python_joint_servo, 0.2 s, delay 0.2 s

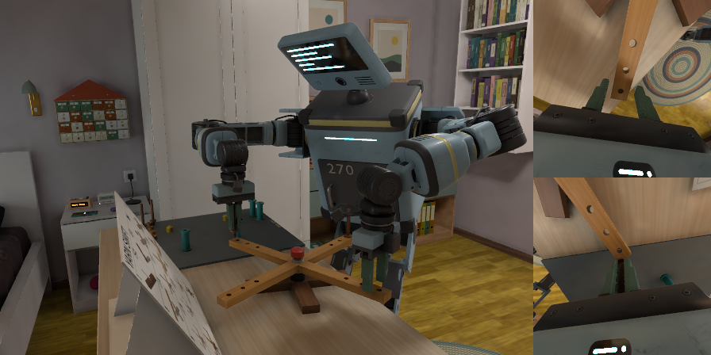R joints 117 43 -95 103 -89 87 1, 499 -208 108, 0 -2 -100, 86 -51 1, 9. L joints 128 32 -118 80 -74 72 -58, 584 227 83, 0 -1 -100, -98 19 0, 46. Torso joints 428. Base. Camera 1341 469 482, -81 -54 -22, -55 84 -3
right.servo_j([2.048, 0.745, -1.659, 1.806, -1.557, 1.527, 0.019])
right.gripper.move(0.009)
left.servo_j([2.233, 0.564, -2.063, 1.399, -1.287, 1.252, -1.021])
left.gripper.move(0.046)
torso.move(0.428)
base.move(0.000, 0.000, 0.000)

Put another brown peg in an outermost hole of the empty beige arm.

right.servo_j([2.048, 0.745, -1.659, 1.805, -1.557, 1.527, 0.019])
right.gripper.move(0.000)
left.servo_j([2.237, 0.575, -2.059, 1.387, -1.282, 1.265, -1.043])
